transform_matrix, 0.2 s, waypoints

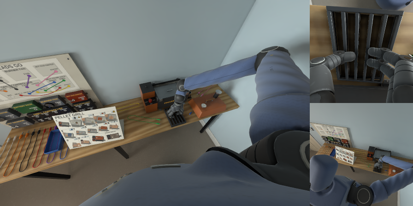R 591 -339 -9, 0 0 -100, -7 100 0, 28, tips 0 -25 159, 15 25 160, -15 25 160. Base. Head -14 52. Camera 131 -27 847, 60 -15 -79, -25 -97 0
matrix: -0.998 -0.065 0.002 0.591 -0.065 0.998 0.000 -0.339 -0.002 0.000 -1.000 -0.009; gripper: 0.028; thumb: 0.000 -0.025 0.159; index: 0.015 0.025 0.160; middle: -0.015 0.025 0.160
base: 0.000 0.000 0.000
head: -0.251 0.901

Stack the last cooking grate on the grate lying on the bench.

matrix: -0.998 -0.066 0.005 0.591 -0.066 0.998 0.001 -0.339 -0.005 0.001 -1.000 -0.011; gripper: 0.013; thumb: 0.000 -0.005 0.146; index: 0.015 0.008 0.152; middle: -0.015 0.008 0.152
